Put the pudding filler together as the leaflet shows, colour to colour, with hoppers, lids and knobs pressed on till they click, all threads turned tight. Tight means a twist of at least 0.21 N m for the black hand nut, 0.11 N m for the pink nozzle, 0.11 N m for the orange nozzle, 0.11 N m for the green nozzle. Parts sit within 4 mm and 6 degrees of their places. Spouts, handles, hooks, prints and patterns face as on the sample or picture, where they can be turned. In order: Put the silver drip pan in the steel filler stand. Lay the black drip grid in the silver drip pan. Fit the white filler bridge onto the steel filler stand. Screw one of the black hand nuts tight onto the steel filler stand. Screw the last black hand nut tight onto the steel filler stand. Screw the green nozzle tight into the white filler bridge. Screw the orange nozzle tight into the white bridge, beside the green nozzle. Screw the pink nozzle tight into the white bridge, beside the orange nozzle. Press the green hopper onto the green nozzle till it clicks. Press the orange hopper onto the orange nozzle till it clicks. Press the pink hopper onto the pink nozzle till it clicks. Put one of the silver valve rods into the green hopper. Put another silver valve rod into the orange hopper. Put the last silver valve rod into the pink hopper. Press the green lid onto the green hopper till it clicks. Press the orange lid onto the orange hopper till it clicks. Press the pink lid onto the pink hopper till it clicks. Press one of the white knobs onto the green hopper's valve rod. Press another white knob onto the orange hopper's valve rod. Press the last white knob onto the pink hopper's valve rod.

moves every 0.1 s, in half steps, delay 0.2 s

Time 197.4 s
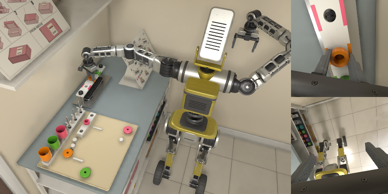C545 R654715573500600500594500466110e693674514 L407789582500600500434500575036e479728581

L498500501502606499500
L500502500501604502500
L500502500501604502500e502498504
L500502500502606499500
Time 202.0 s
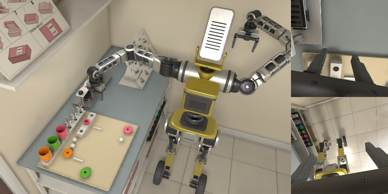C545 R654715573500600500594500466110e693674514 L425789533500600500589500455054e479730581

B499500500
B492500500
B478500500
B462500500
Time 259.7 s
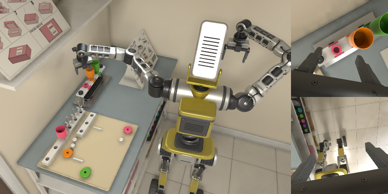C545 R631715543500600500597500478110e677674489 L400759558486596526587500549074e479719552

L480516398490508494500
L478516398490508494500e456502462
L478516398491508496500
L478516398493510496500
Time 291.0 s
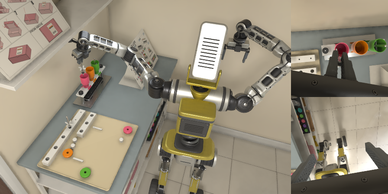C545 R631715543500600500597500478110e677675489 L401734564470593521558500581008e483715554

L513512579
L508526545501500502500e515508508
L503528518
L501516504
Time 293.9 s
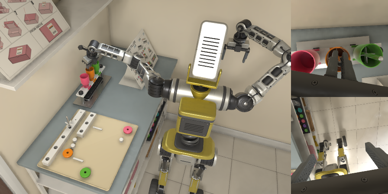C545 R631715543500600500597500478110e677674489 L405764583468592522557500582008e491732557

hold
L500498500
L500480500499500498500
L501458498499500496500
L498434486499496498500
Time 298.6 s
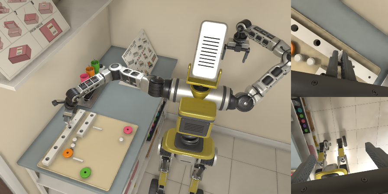C545 R631715543500600500597500478110e677674489 L384787485462593498495500600008e459733533

L502444506
L504422522500498500500
L508414544
L512424567
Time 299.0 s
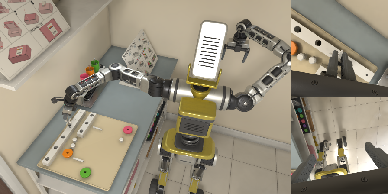C545 R631715543500600500597500478110e677674489 L384781485462593498495500600008e460732534

L514438583
L516444591
L516444591502498499500
L516444591
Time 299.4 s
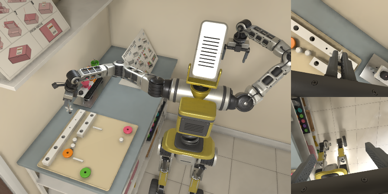C545 R631715543500600500597500478110e677674489 L387762501462593497494500600008e467731542

L516444591
L515444591
L514444589500500500500
L516444591
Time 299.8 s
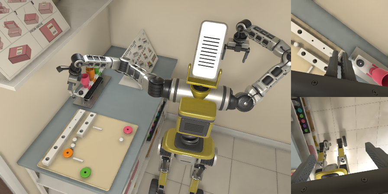C545 R631715543500600500597500478110e677674489 L391750521462593497493500600008e473728548

L517448593
L518454595
L516466597
L517482599500498500500
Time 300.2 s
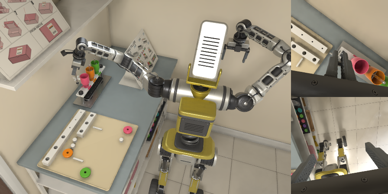C545 R631715543500600500597500478110e677674489 L394739539463593497492500600008e476724550

L515500587
L510520553
L504530522
L500520506
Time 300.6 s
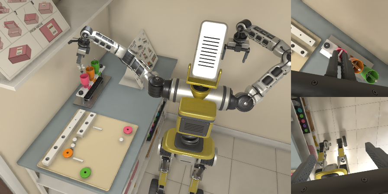C545 R631715543500600500597500478110e677674489 L398735560463593496491501600008e480720553

hold
hold
L502522499
L502544499
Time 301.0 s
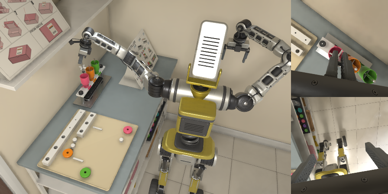C545 R631715543500600500597500478110e677674489 L398739563463593497492500600008e481722553

L502548499
L502544499e512522505
L500548500e514522505
L500552500
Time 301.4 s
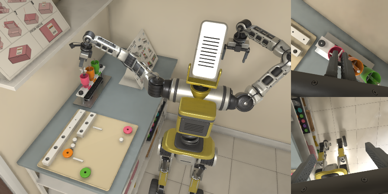C545 R631715543500600500597500478110e677674489 L398746563463593497492500600008e483727554

L500554500
L500554500
L502544499
L502530499
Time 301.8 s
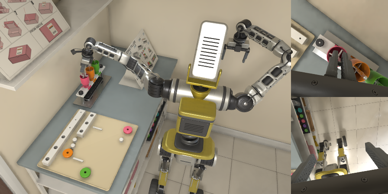C545 R631715543500600500597500478110e677674489 L398759562463593497492500600008e486735554

hold
L500504500
hold
hold
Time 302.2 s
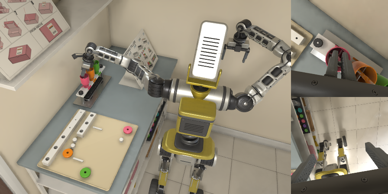C545 R631715543500600500597500478110e677674489 L398764562462592497492500600008e487737554

L500500500500500500500
hold
hold
hold
L500500500500500500517
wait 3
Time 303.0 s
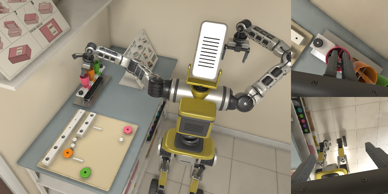C545 R631715543500600500597500478110e677674489 L398764562462592497492500600024e487737554

hold
L500488500499500498500
L501472502
L502454499
L502442499500498500500
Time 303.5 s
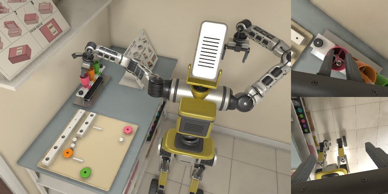C545 R631715543500600500597500478110e677674489 L398762563463593497492500600025e486735554

L500448500
L500464500
L499480498
hold
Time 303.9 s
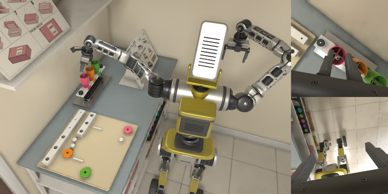C545 R631715543500600500597500478110e677674489 L399752563463593496491500600025e485731554

hold
hold
Le505494503
L501500502e515476508
Le518458512
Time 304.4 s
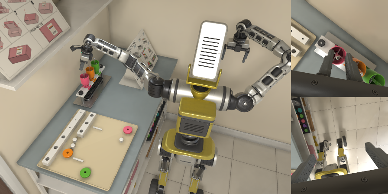C545 R631715543500600500597500478110e677674489 L399750562463593496491500600025e484729554

Re500498500 Le519452509
Le519450507
Le516452504
hold
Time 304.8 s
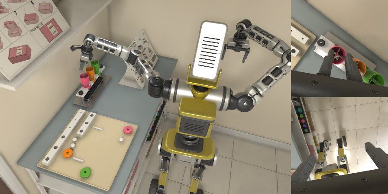C545 R631715543500600500597500478110e677674489 L399750563463593496491500600025e487722556

hold
hold
L502500477501500498540e506492500
L507498448501500498540e507490502
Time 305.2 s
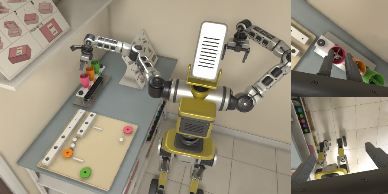C545 R631715543500600500597500478110e677674489 L399750563463593496491500600025e489715557

L512500422501500496540e504486501
L514504405500502494500e499488498
L515510396500502492500
L517518396500500492500
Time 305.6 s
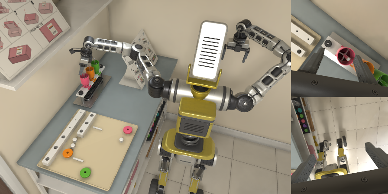C545 R631715543500600500597500478110e677674489 L400750550465594497491500600074e490713557

L518528398500500492500
L516532400500500492500
L516534400500500492500
L516534398500502492500
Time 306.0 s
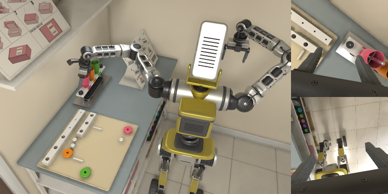C545 R631715543500600500597500478110e677674489 L404754530470595498492500600074e487712556

L516536400500502492500
L516536400500500492500
L516534400500500492500
L518534400500500492500
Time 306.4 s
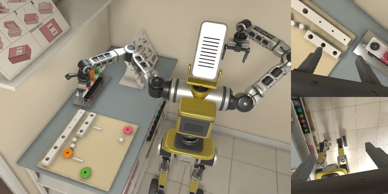C545 R631715543500600500597500478110e677674489 L408762505476597499493500600074e476712549

L518534400500500494500
L516534400500500494500
L516534400500500492500
L516536400500500492500
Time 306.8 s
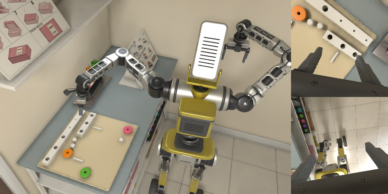C545 R631715543500600500597500478110e677674489 L412770483482598499493499600074e464713539

L516536400500502494500
L516534400500502494500
L516534400498500492500
L516534400498500492500
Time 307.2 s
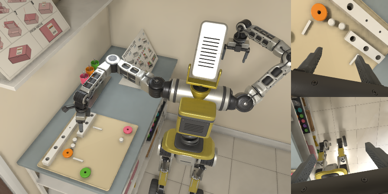C545 R631715543500600500597500478110e677674489 L415777464487599500494499600074e455716528

L516534400500500494500
L516534400500500494500
L516534400500500492500
L516536400500500492500
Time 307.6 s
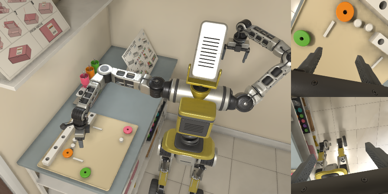C545 R631715543500600500597500478110e677674489 L418784442492600500494500600074e446720509

L517538402500502494500
L516540413499502496500
L509542444
L502538477499500498500
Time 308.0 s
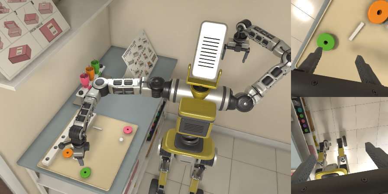C545 R631715543500600500597500478110e677674489 L422792420499600501495499600074e443726488

L498524494
hold
hold
hold
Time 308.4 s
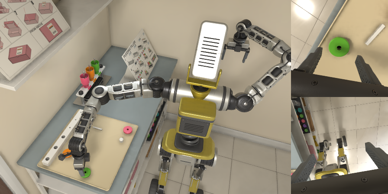C545 R631715543500600500597500478110e677674489 L423800412500600501495499600074e444729479

L500516500
L500532500
L500546500
L500548500
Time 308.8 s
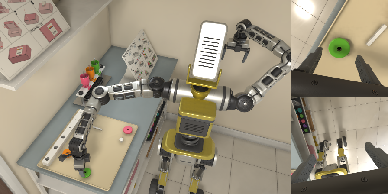C545 R631715543500600500597500478110e677674489 L423804412500600500495500600074e444730478

L501540502
L500526500
L500512500
L500504500
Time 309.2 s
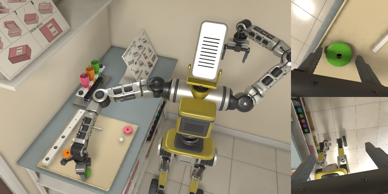C545 R631715543500600500597500478110e677674489 L423812412500600501495500600074e445733477

hold
hold
L500500500500500500460
L500498500500500500460
L500498500500500500460
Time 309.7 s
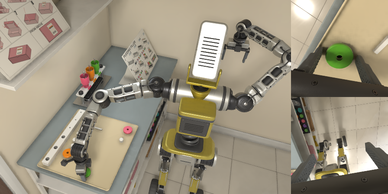C545 R631715543500600500597500478110e677674489 L423813412500600500495500600062e445733476

L500500500500500500490
L500500500500500500490
L500500500500500500490
L499488502
L499466504
L493444521
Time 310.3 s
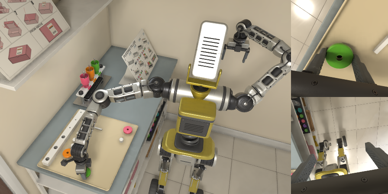C545 R631715543500600500597500478110e677674489 L423812412500600500495500600056e445733476

L484434548500498500500
L476438573
L474448586500498500500
L471454593500498500500
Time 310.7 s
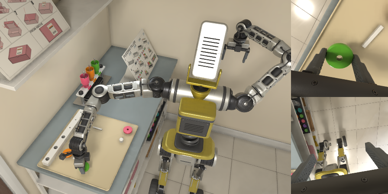C545 R631715543500600500597500478110e677674489 L421800419500600500494500600056e443727488

L469456593
L469458593
L471458593500498500500
L471456593
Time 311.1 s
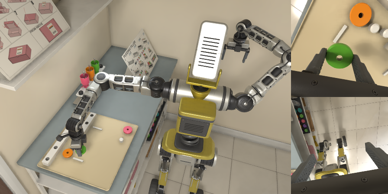C545 R631715543500600500597500478110e677674489 L415791437500600500493500600056e445722502

L469456593502498499500
L469456593502498499500
L469458593
L469458593500498500500
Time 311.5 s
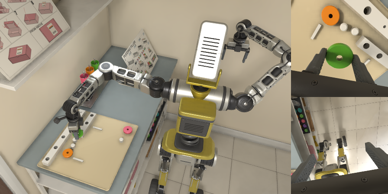C545 R631715543500600500597500478110e677674489 L409782458499600500492500600056e449717517

L469456593
L471456593500498500500
L469456593
L469456593502498499500
